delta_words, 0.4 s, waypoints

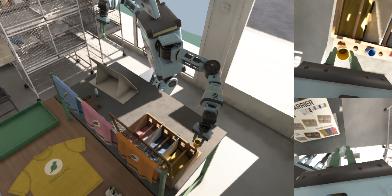R -369 878 1636, -16 96 -21, -79 0 62, 21. L 313 1116 706, -16 98 -15, -72 -2 69, 37. Base. Camera 1242, 0 72 70, 100 0 0

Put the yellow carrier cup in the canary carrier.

R right 0 close 4 L left 4 down 25 near 5 close 3 B500500500
